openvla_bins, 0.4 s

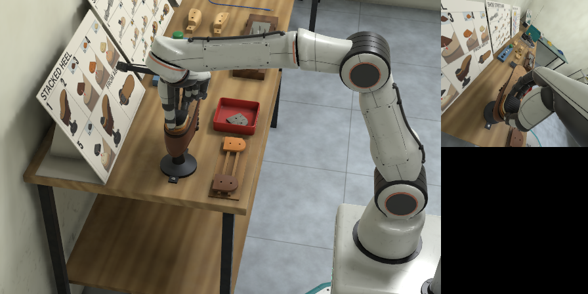R -112 -83 1842, -4 76 65, 22 -63 75, 48, tips 22 29 177, 33 99 178, 8 99 177, -14 61 79, -31 60 72. Camera 1329, 2 -76 -65

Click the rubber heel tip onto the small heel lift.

129 131 130 128 128 128 61 127 128 128 128 128 128 128 128 128 128 128 128 128 128 128
